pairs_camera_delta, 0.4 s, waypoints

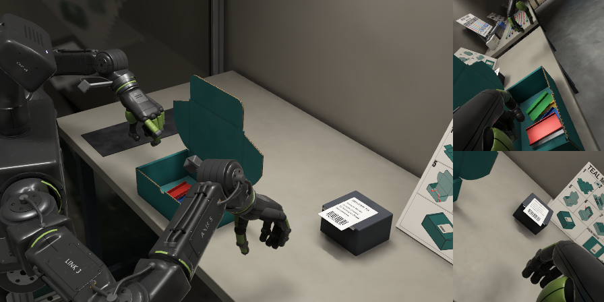R 56 177 1295, -2 87 50, 77 -31 56, 37, tips 15 21 124, 21 73 125, 4 73 125, -13 73 122, -27 75 109. L -199 -15 1662, 13 91 39, -71 -20 68, 30, tips 16 -16 107, 16 -79 108, 6 -44 74, -10 -40 66, -22 -39 59. Base. Camera 960, 1 -86 -50

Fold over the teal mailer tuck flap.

R: position x=+1 y=+0 z=+0 grip=-1 thumb thumb_x=+0 thumb_y=-1 thumb_z=+0 index index_x=+0 index_y=+0 index_z=+0 middle middle_x=+1 middle_y=+0 middle_z=+0 ring ring_x=+0 ring_y=+0 ring_z=+0 little little_x=+0 little_y=+0 little_z=+0 | L: position x=+1 y=+0 z=+0 rotation rx=+0.1 ry=+0.0 rz=+0.3 grip=+4 thumb thumb_x=+1 thumb_y=+4 thumb_z=+6 index index_x=+0 index_y=-6 index_z=+9 middle middle_x=-1 middle_y=-2 middle_z=+10 ring ring_x=+0 ring_y=+2 ring_z=+4 little little_x=+0 little_y=+0 little_z=+1 | base forward=+0 left=+0 turn_left=+0.0
